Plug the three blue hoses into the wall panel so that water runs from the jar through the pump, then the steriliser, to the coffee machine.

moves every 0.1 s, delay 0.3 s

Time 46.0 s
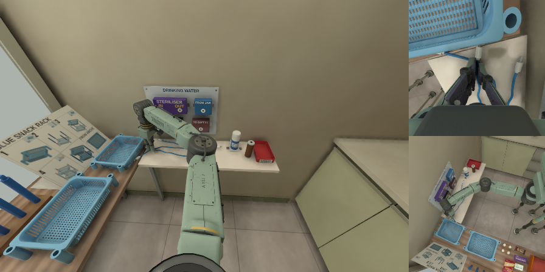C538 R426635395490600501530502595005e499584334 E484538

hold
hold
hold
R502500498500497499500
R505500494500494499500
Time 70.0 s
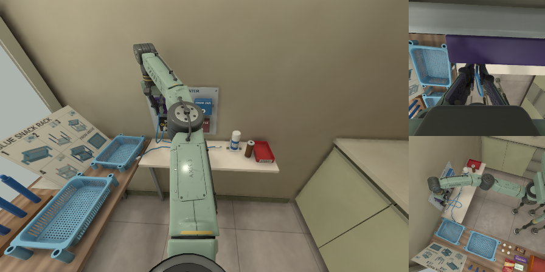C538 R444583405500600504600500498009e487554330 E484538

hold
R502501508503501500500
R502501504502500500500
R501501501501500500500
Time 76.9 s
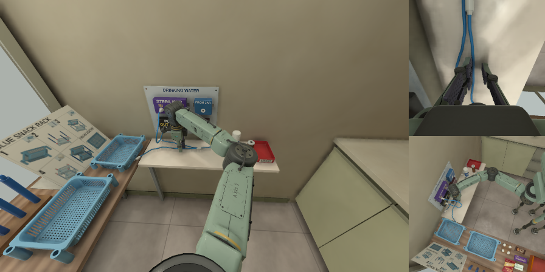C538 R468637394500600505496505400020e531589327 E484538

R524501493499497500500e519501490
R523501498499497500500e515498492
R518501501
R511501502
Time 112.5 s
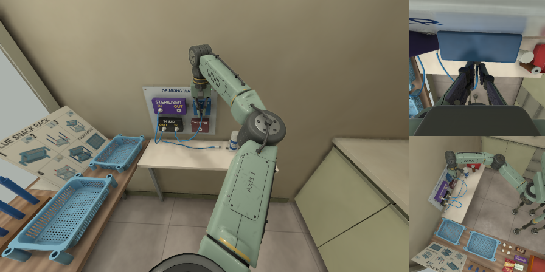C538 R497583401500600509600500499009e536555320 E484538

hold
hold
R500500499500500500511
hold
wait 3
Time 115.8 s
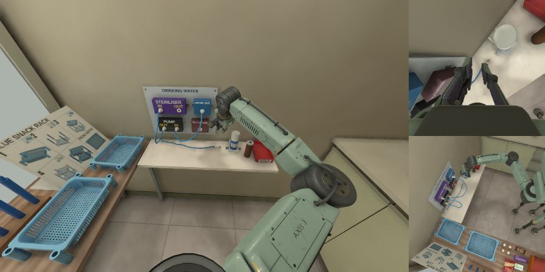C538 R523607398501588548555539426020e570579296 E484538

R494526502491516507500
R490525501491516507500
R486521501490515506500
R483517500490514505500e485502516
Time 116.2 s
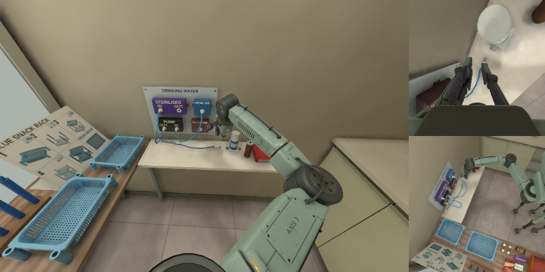C538 R523620399501593537528536411020e566584301 E484538

R483513499492511503500
R487508499495508502500
R492504500498504501500
R497503500
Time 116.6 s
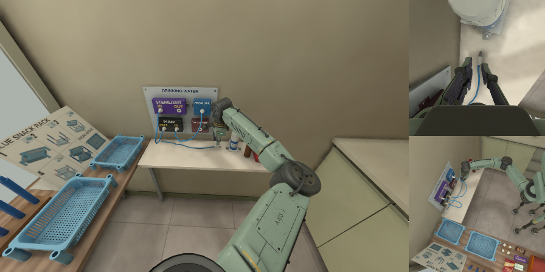C538 R517628399500597524506524403020e560586308 E484538

hold
hold
hold
R500502501
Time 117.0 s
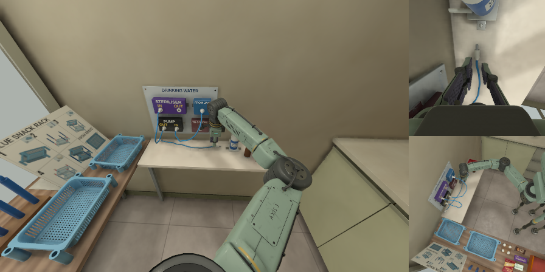C538 R514630399500598521501521402020e558586309 E484538

R500505502
R500510503
R500514504
R500513504
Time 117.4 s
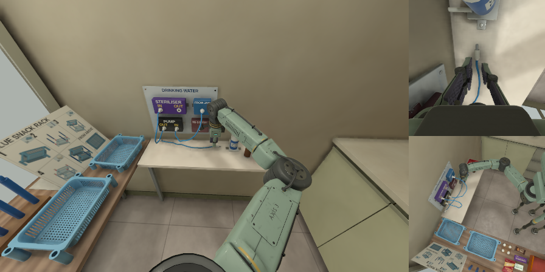C538 R514630399500598521501521402020e558586309 E484538

R500511503
R500507501
R500504500
R500502500500501500500
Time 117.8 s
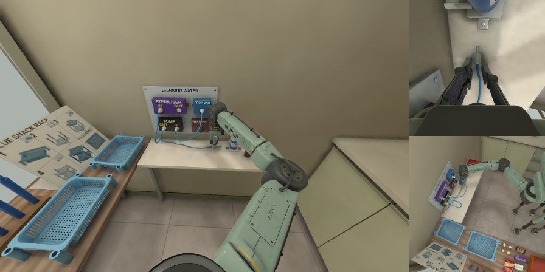C538 R514636401500598521501521402020e557590310 E484538

R500501500500501500480
hold
hold
hold
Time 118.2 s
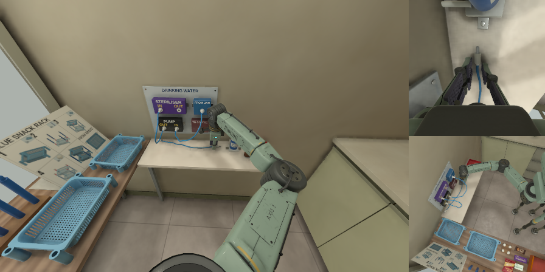C538 R514637401500598521500521402020e557590310 E484538

hold
hold
hold
hold
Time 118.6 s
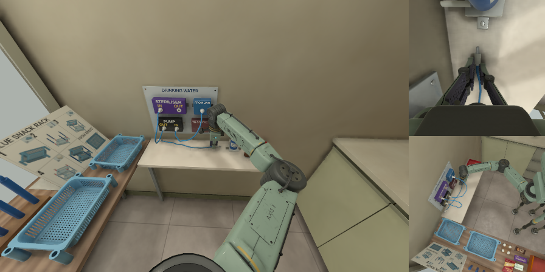C538 R514637401500598521500521402009e557590310 E484538

R500496499
R500492498e501493500
R502486495500499500500e504491497
R504483490500497501500e508492493
R509481481502493502500e518497482
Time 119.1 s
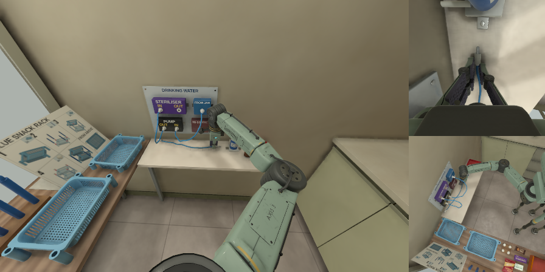C538 R514636401500598521500521402009e558589310 E484538

R515482473504489503500e527502470
R519481465505485504500e532506460
R521481459505482505500e532507455
R521480456504481506500e530510451
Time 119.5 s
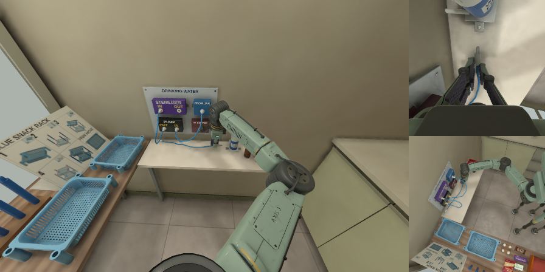C538 R516631396498597522504522403009e561588306 E484538

R519481457504482506500e524511454
R518482456505482505500e520511454
R516482456505482505500
R512482455505482505500
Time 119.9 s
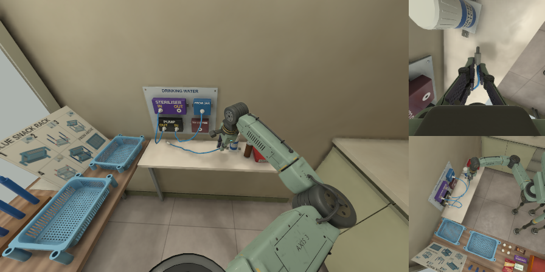C538 R524622381486595528525531408009e574591288 E484538

R507484455505481506500
R497488459505481505500
R486491467504481505500e501515481
R472498485504481505500e497513500
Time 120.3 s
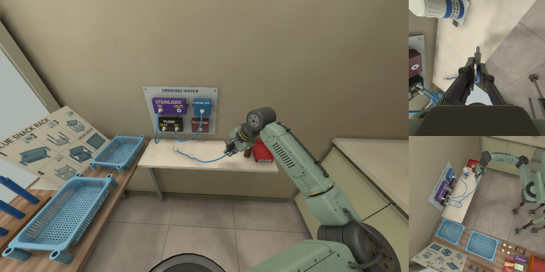C538 R530614363472591531544541420009e581596269 E484538

R464503504505481506500e493512517
R461506521505482506500
R464506529506482506500
R466505535506482505500
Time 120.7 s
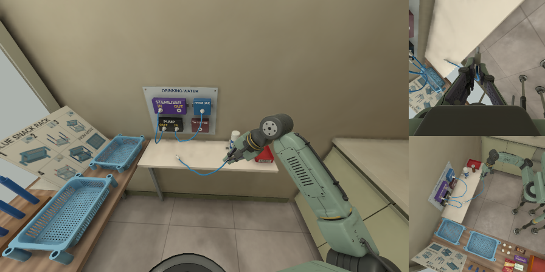C538 R523611350456586527562551440009e581604263 E484538

R470504538506483505500
R473502541507483505500e481499542
R475501543507482506500e479496542
R478499546507482505500
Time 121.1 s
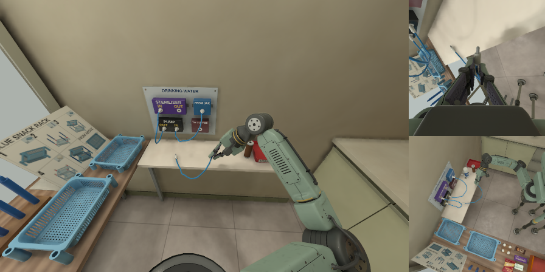C538 R509613362443580520570560461009e575608280 E484538

R482497546506484505500
R486496541505487504500
R491496534504490503500
R496497521503494501500
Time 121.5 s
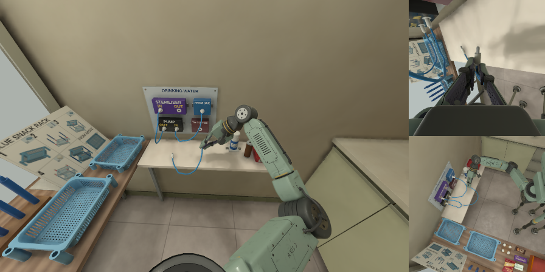C538 R500614378434574512572567482009e568606293 E484538

R499499511
R501499504501500500500
hold
hold
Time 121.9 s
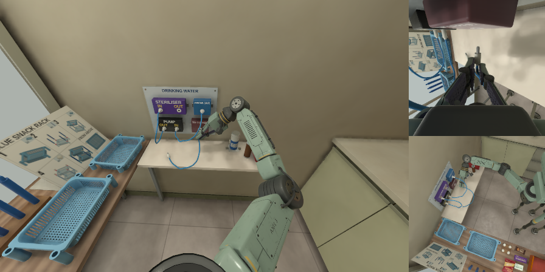C538 R495612392429571504571571497009e558602307 E484538

hold
hold
hold
hold
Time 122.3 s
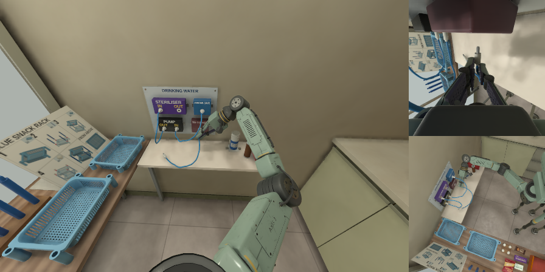C538 R496612393429571505571571498009e557601307 E484538

hold
hold
hold
hold
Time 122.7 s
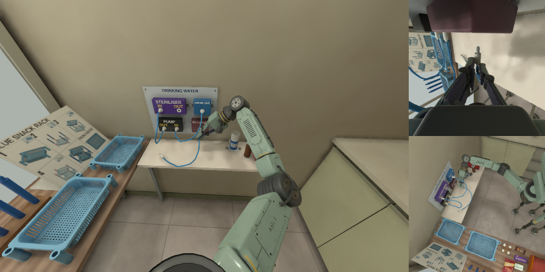C538 R496612393429571505571571498009e557601307 E484538

hold
hold
hold
hold
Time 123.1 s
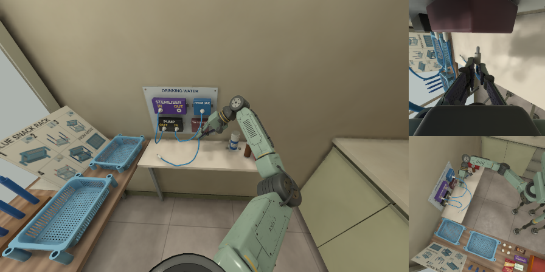C538 R496612393429571505571571498009e557601307 E484538

hold
hold
hold
hold
